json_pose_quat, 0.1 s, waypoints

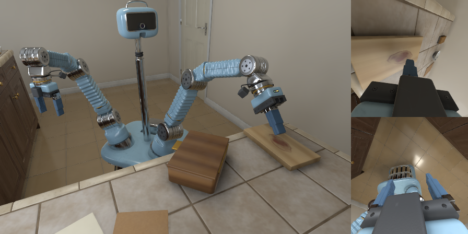R 421 -190 923, 4 1 -100, 1 -100 -1, 86. L 373 685 978, 58 46 -67, 52 43 74, 0. Camera 975 576 1320, -82 -30 -48, -34 94 -1
{"right": {"position": [0.421, -0.190, 0.923], "rotation": [0.004, -1.000, -0.005, -0.021], "gripper": 0.086}, "left": {"position": [0.373, 0.685, 0.978], "rotation": [0.182, 0.393, 0.826, 0.362], "gripper": 0.000}}

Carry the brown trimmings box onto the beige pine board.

{"right": {"position": [0.396, -0.101, 0.918], "rotation": [0.051, -0.979, -0.054, -0.191], "gripper": 0.024}, "left": {"position": [0.385, 0.657, 0.992], "rotation": [0.234, 0.363, 0.849, 0.303]}}
